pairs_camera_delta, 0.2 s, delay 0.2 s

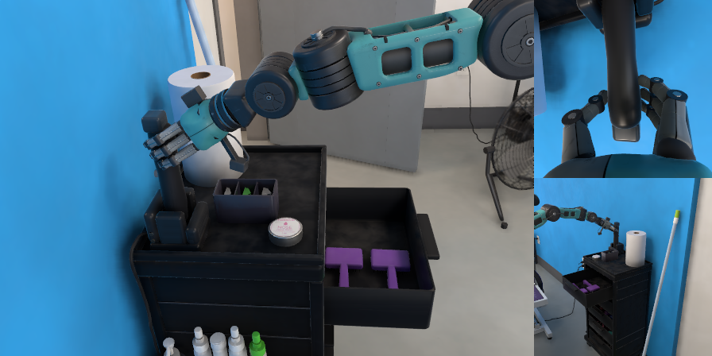R -165 -53 768, -79 33 52, -32 51 -80, 36, tips 0 -25 121, 19 24 123, 0 27 123, -19 24 123. Camera 1380, -7 -85 -52

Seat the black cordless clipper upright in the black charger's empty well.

position x=+3 y=+22 z=+13 grip=-15 thumb thumb_x=+0 thumb_y=+30 thumb_z=-13 index index_x=+0 index_y=-17 index_z=-5 middle middle_x=+0 middle_y=-18 middle_z=-5 ring ring_x=+0 ring_y=-17 ring_z=-5
